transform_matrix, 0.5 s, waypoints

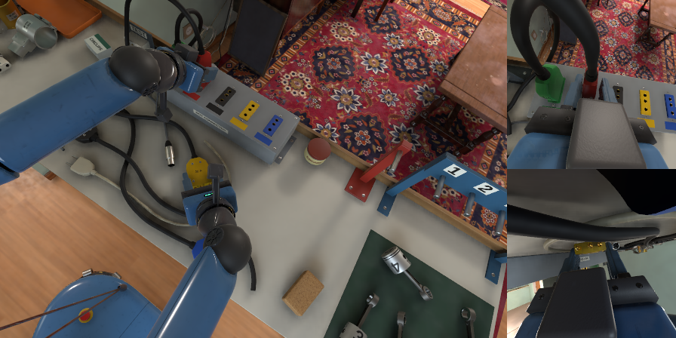R 563 -7 902, 46 66 -59, -82 57 0, 49. L 748 136 981, 79 5 -62, 6 -100 0, 34. Camera 392 -179 1485, 40 15 -90, 58 -80 13
right matrix: -0.338 -0.819 0.464 0.563 -0.479 0.574 0.665 -0.007 -0.810 0.003 -0.586 0.902; gripper: 0.049
left matrix: 0.616 0.064 0.785 0.748 0.040 -0.998 0.051 0.136 0.787 0.000 -0.617 0.981; gripper: 0.034

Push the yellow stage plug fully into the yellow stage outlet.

right matrix: -0.340 -0.814 0.472 0.563 -0.476 0.581 0.660 -0.008 -0.811 0.000 -0.585 0.937; gripper: 0.036
left matrix: 0.617 0.063 0.784 0.720 0.039 -0.998 0.050 0.133 0.786 0.000 -0.619 1.005
